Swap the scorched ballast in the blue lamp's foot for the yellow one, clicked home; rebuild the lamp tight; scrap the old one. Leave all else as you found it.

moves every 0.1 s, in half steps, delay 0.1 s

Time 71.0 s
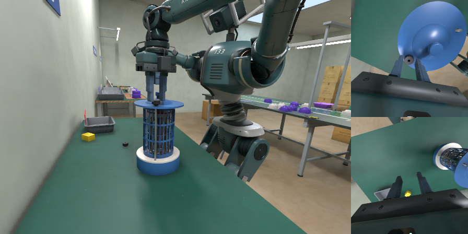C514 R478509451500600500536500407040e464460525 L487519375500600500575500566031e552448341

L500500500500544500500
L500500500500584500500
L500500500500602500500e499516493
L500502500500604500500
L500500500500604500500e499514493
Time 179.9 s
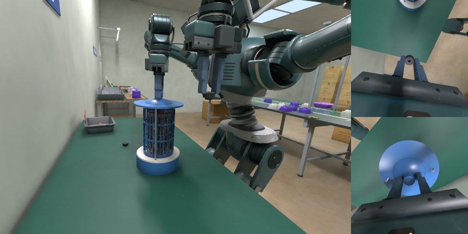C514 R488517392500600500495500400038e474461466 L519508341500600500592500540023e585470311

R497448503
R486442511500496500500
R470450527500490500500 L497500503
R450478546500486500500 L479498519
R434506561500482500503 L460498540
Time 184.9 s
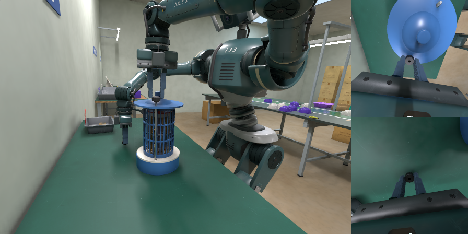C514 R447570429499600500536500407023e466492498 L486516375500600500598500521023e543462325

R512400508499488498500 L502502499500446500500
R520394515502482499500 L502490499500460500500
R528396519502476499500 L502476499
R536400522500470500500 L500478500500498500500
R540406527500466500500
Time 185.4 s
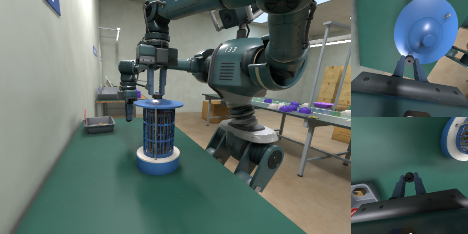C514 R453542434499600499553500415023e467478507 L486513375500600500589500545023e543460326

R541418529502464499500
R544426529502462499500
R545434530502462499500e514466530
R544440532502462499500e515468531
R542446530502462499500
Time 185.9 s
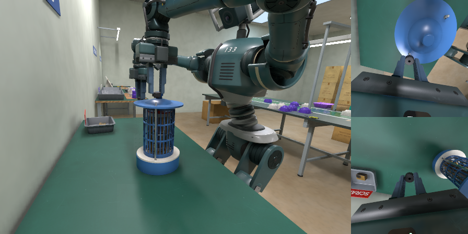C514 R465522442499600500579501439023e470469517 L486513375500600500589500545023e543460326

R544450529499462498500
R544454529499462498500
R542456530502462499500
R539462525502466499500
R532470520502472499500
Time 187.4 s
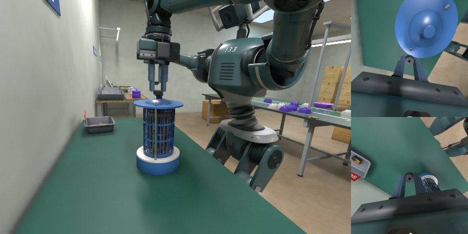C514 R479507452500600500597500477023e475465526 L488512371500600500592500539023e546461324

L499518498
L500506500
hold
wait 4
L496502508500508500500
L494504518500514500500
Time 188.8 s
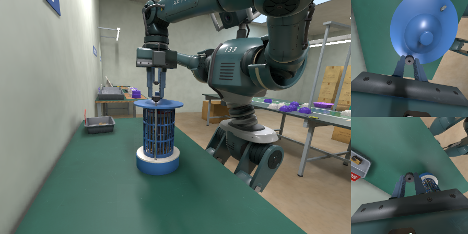C514 R479507452500600500597500477023e475465526 L486516375500600500596500528023e542461326

L500518500500514500500
L499512498
L500508497500504500500
hold
hold
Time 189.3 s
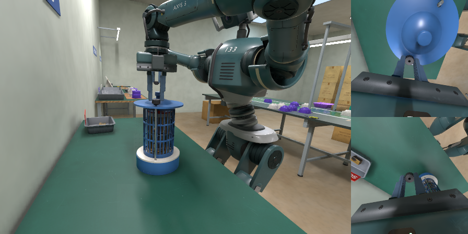C514 R479507452500600500597500477023e475465526 L486518375500600500598500519023e542463325

L500508497500542500500
L500508497500586500500
L500508497500602500500e499510498
L499508498499606498500
L497508497499606498500
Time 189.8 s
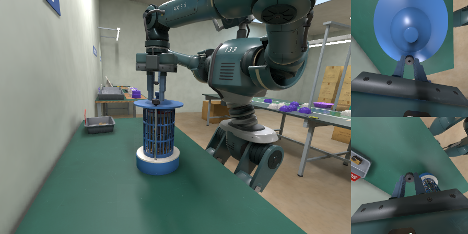C514 R479507452500600500597500477023e475465526 L486518375500600500592500461023e542465325

L497508497500606500500
L497508497500604500500e499510498
L496508498499604498500
L497508500499606498500
L497508500500608500500
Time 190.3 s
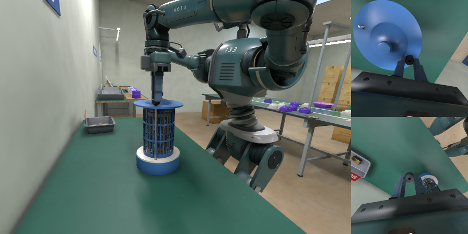C514 R479507452500600500597500477023e475465526 L487518375500600500519500402023e541468324

L497508500500606500500e497508500
L497508500500606500500
L496508501500606500500
L497508503499606498500
L497508503500606500500e496510501
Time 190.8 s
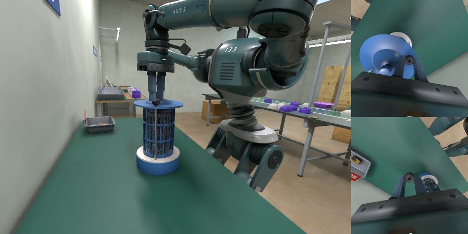C514 R479507452500600500597500477023e475465526 L487519375500600500428500430023e541471324

L497508503500606500500e499508498
L497508503500608500500e499510498
L498508504500606500500e497512500
L500508503500606500500e499512498
L500508503500604500500e499512498
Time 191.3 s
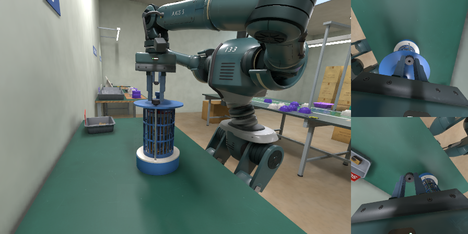C514 R479507452500600500597500477023e475465526 L486519375500600500402500521023e540473324

L500508503500606500500e499512498
L500508503500606500500e497512500
L500508503499608498500e497510500
L501508502499606498500e497506503
L501508502499606498500e497506503
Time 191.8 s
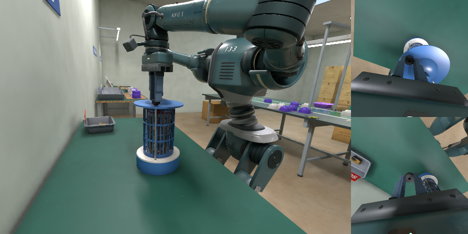C514 R479507452500600500597500477023e475465526 L486519375500600500462500593023e540475324

L501508502499608498500
L501508502499606498500
L500508500499600498500
L500508500499564498500
L502508499499524498510
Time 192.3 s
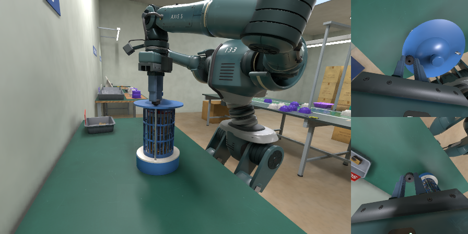C514 R479507452500600500597500477023e475465526 L486519375500600500551500586023e539477324

L502508499500504500508
hold
L500498500
L500498500500492500500
L498498501500456500500e500492500
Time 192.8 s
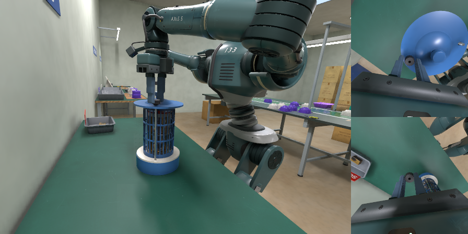C514 R479507452500600500597500477023e475465526 L486520375500600500555500584031e539478324

L500500500500418500500
L500500500500398500500
L500500500500396500500e501488502
L500500500500396500500
L500498500500396500500
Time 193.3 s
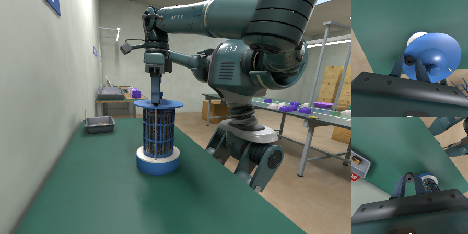C514 R479507452500600500597500477023e475465526 L486520375500600500478500597031e540475324

L500500500500396500500
L500500500500396500500e501488502
L500500500500396500500
L500498500500396500500
L500500500500396500500
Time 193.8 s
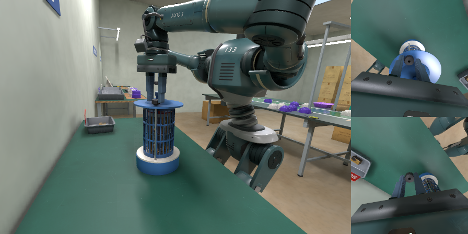C514 R479507452500600500597500477023e475465526 L486519375500600500406500535031e540473324

L500500500500396500500e503486500
L500500500500396500500
L500498500500396500500
L500500500500396500500
L500500500500398500500
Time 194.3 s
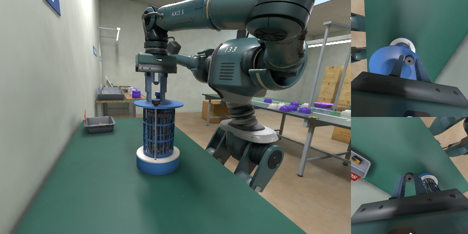C514 R479507452500600500597500477023e475465526 L486519375500600500419500442031e540471324

L500498500500396500500e504488499
L500498500500394500500
L500500500500396500500
L500500500500396500500e503490500
L500500500500396500500
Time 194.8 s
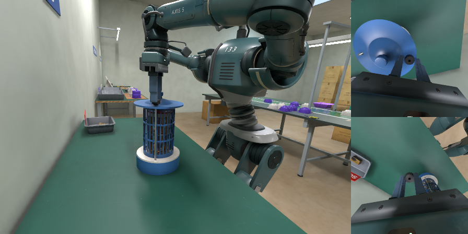C514 R479507452500600500597500477023e475465526 L486519375500600500502500400031e541468324

L501500502498394501500
L500500500498396501500e504486502
L500500500500394500500
L500498500501396502500
L500498500501396502500e504486502
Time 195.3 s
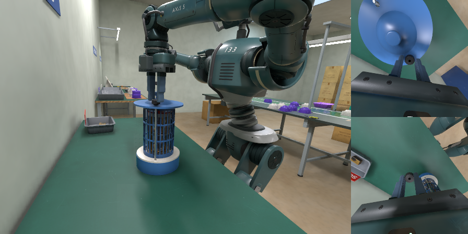C514 R479507452500600500597500477023e475465526 L486519375500600500585500447031e542465325

L502500499500394500500
L500500500500404500500
L500500500500440500500
L500500500
L500500500500496500500
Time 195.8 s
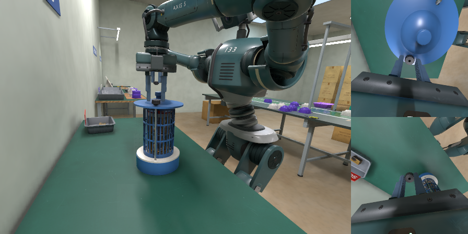C514 R479507452500600500597500477023e475465526 L486519375500600500598500520031e542463325

L500500500500500500469
hold
hold
hold
hold
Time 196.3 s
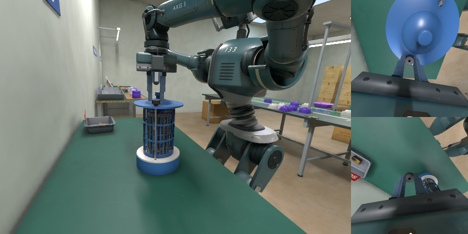C514 R479507452500600500597500477023e475465526 L486519375500600500598500520023e542463325

hold
L500500500500544500500
L500500500500588500500e499506498
L500500500500602500500
L500500500500604500500
L500500500500606500500e499510498
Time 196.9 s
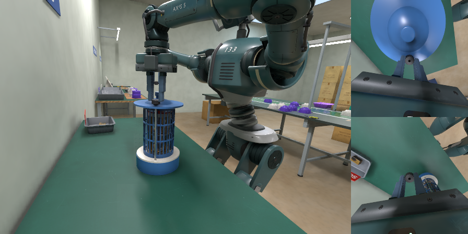C514 R479507452500600500597500477023e475465526 L486519375500600500587500451023e542465325

L500500500500604500500
L500500500500604500500
L498500501500604500500e497508500
L498500501500606500500
L498500501500606500500
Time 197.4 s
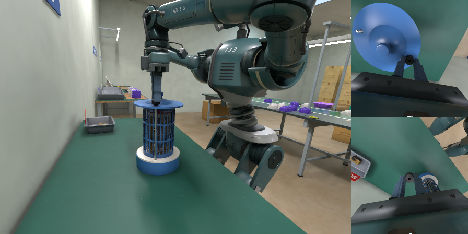C514 R479507452500600500597500477023e475465526 L486519375500600500508500400023e541468324

L498500501500604500500
L498500501500604500500e497506500
L498500501499604498500
L498500501499606498500
L498500501500606500500e499510498
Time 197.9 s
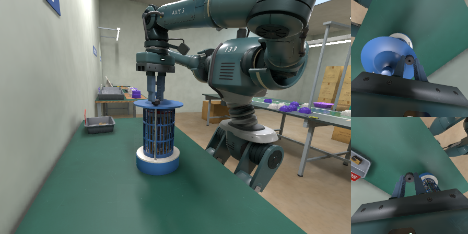C514 R479507452500600500597500477023e475465526 L486519375500600500422500438023e540471324

L498500501500604500500
L498500501500604500500
L498500501500606500500e498502501
L498500501500604500500
L498500501500606500500
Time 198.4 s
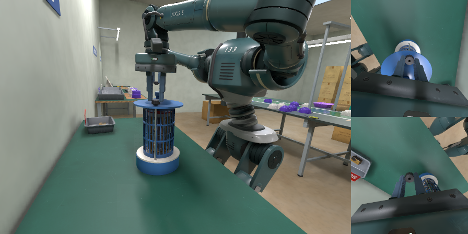C514 R479507452500600500597500477023e475465526 L486519375500600500405500530023e540473324

L498500501500606500500
L501500502500606500500e497504503
L500500500500606500500
L500500500499604498500
L500500500499604498500
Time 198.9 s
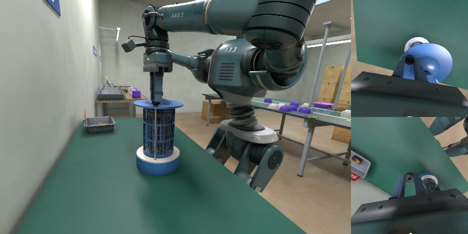C514 R479507452500600500597500477023e475465526 L486519375500600500472500596023e540475324

L500500500500604500500e497502503
L500500500500606500500
L500500500500598500500
L500500500500562500500
L500500500500522500510
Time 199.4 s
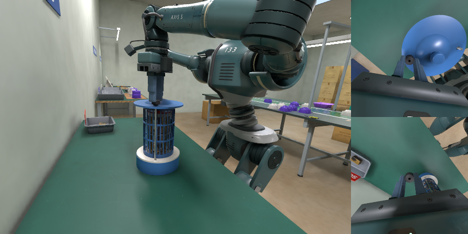C514 R479507452500600500597500477023e475465526 L486519375500600500554500584023e539477324

L500500500500504500508
hold
hold
L500500500500492500500
L500500500500456500500
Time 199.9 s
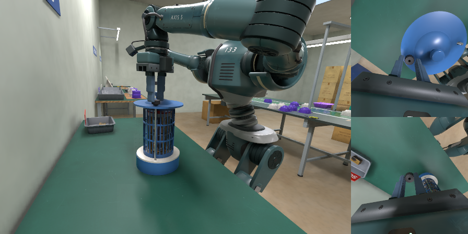C514 R479507452500600500597500477023e475465526 L486519375500600500554500584031e539477324

L500500500500416500500e501486502
L500500500500398500500
L500498500500396500500
L500500500500396500500
L500500500500394500500
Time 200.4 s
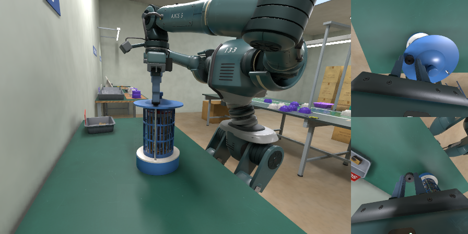C514 R479507452500600500597500477023e475465526 L486519375500600500469500595031e540475324

L500500500500394500500e502492499
L500500500500396500500
L500500500500396500500
L500500500500396500500e504490499
L500500500500396500500
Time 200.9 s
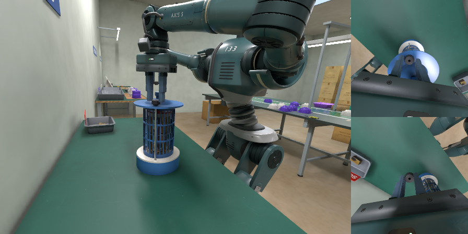C514 R479507452500600500597500477023e475465526 L486519375500600500404500527031e540473324

L500500500500394500500
L500500500500394500500e501488502
L500500500500396500500
L501500502500396500500
L500500500500394500500
